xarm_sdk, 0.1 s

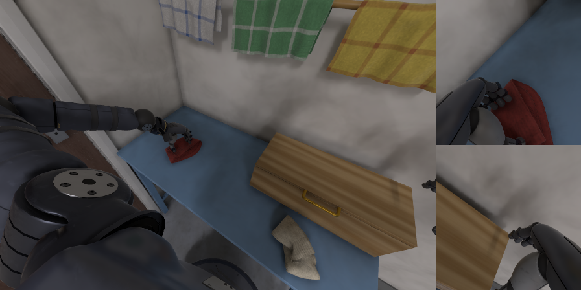R 500 -259 233, 0 0 -100, 100 0 0, 96, tips 15 -12 123, 21 106 124, 4 106 125, -13 107 122, -28 104 102. L 425 460 41, 0 0 -100, -99 16 0, 62, tips 15 -8 124, 21 -85 125, 4 -85 125, -12 -86 122, -27 -88 109. Base. Head 35 48. Camera 115 45 586, 55 38 -74, 57 -82 0
right.set_servo_cartesian([499.5, -259.4, 232.7, -180.0, 0.0, 90.0])
right.set_gripper_position(850)
right.move_thumb(14.9, -12.0, 123.1)
right.move_index(21.1, 105.6, 124.2)
right.move_middle(3.9, 106.3, 125.3)
right.move_ring(-12.5, 106.7, 121.6)
right.move_little(-28.2, 104.4, 102.2)
left.set_servo_cartesian([424.9, 459.5, 40.7, -179.8, -0.2, -99.3])
left.set_gripper_position(552)
left.move_thumb(15.0, -7.9, 124.1)
left.move_index(21.3, -85.5, 125.4)
left.move_middle(3.9, -85.2, 125.5)
left.move_ring(-12.1, -85.9, 121.8)
left.move_little(-27.5, -87.7, 109.1)
base.move(0.0, 0.0, 0.0)
head.move(35.0, 48.0)

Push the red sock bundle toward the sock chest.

right.set_servo_cartesian([499.5, -259.5, 232.7, -180.0, 0.0, 90.0])
left.set_servo_cartesian([425.0, 459.5, 38.6, -179.8, -0.2, -99.3])
left.set_gripper_position(551)
left.move_thumb(15.1, -8.0, 124.2)
left.move_index(21.3, -85.7, 125.4)
left.move_middle(4.0, -84.9, 125.4)
left.move_ring(-12.1, -86.1, 121.8)
left.move_little(-27.4, -87.7, 109.1)
base.move(0.1, 0.0, 0.0)
